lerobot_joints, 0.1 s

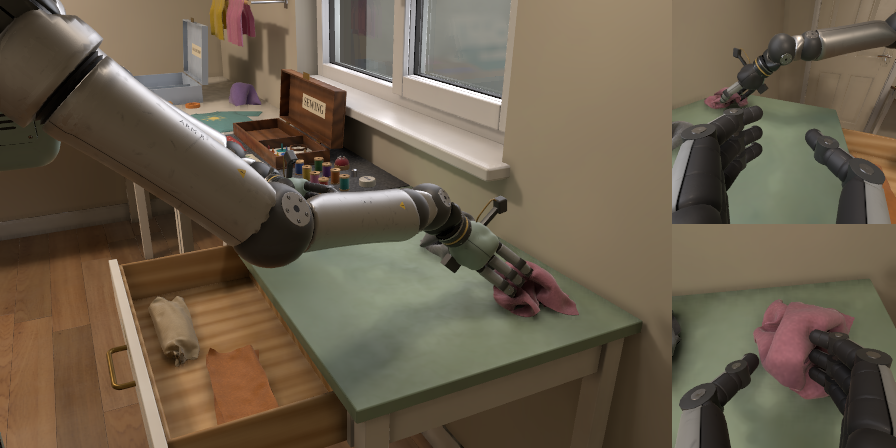R joints 43 10 -48 52 -4 -41 142, 812 -115 809, 74 0 -67, 0 -100 0, 54, tips 0 -37 145, 23 35 146, 0 35 146, -23 35 147. L joints 37 49 -73 76 -6 51 135, 559 134 877, 26 -96 -5, -97 -26 1, 46, tips 0 32 144, 23 -31 146, 0 -31 146, -23 -31 146. Torso joints 775. Base. Camera 130 -896 1327, 37 84 -39, 91 -41 -1
{"right_j1.pos": 43.1, "right_j2.pos": 9.6, "right_j3.pos": -48.2, "right_j4.pos": 51.9, "right_j5.pos": -3.6, "right_j6.pos": -41.3, "right_j7.pos": 141.7, "right_grip.pos": 43, "right_thumb_x.pos": 0.0, "right_thumb_y.pos": -36.7, "right_thumb_z.pos": 144.7, "right_index_x.pos": 23.0, "right_index_y.pos": 35.2, "right_index_z.pos": 146.2, "right_middle_x.pos": 0.0, "right_middle_y.pos": 35.1, "right_middle_z.pos": 146.3, "right_ring_x.pos": -23.0, "right_ring_y.pos": 34.7, "right_ring_z.pos": 146.8, "left_j1.pos": 36.9, "left_j2.pos": 49.5, "left_j3.pos": -73.0, "left_j4.pos": 75.7, "left_j5.pos": -5.6, "left_j6.pos": 51.5, "left_j7.pos": 134.5, "left_grip.pos": 36, "left_thumb_x.pos": 0.0, "left_thumb_y.pos": 32.5, "left_thumb_z.pos": 144.5, "left_index_x.pos": 23.0, "left_index_y.pos": -31.0, "left_index_z.pos": 146.2, "left_middle_x.pos": 0.0, "left_middle_y.pos": -31.0, "left_middle_z.pos": 146.1, "left_ring_x.pos": -23.0, "left_ring_y.pos": -31.1, "left_ring_z.pos": 146.5, "t1.pos": 775.0, "forward.pos": 0.0, "left.pos": 0.0, "turn_left.pos": 0.0}

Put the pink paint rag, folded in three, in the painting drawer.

{"right_j1.pos": 43.1, "right_j2.pos": 9.7, "right_j3.pos": -48.2, "right_j4.pos": 51.8, "right_j5.pos": -3.6, "right_j6.pos": -41.3, "right_j7.pos": 141.7, "right_grip.pos": 36, "right_thumb_x.pos": 0.0, "right_thumb_y.pos": -31.7, "right_thumb_z.pos": 144.7, "right_index_x.pos": 23.0, "right_index_y.pos": 30.3, "right_index_z.pos": 146.2, "right_middle_x.pos": 0.0, "right_middle_y.pos": 30.1, "right_middle_z.pos": 146.3, "right_ring_x.pos": -23.0, "right_ring_y.pos": 29.8, "right_ring_z.pos": 146.8, "left_j1.pos": 36.9, "left_j2.pos": 49.5, "left_j3.pos": -73.0, "left_j4.pos": 75.7, "left_j5.pos": -5.6, "left_j6.pos": 51.5, "left_j7.pos": 134.5, "left_grip.pos": 37, "left_thumb_x.pos": 0.0, "left_thumb_y.pos": 32.9, "left_thumb_z.pos": 144.6, "left_index_x.pos": 23.0, "left_index_y.pos": -30.3, "left_index_z.pos": 146.4, "left_middle_x.pos": 0.0, "left_middle_y.pos": -30.8, "left_middle_z.pos": 146.2, "left_ring_x.pos": -23.0, "left_ring_y.pos": -31.6, "left_ring_z.pos": 146.4, "t1.pos": 775.0, "forward.pos": -0.2, "left.pos": 0.0, "turn_left.pos": 0.0}
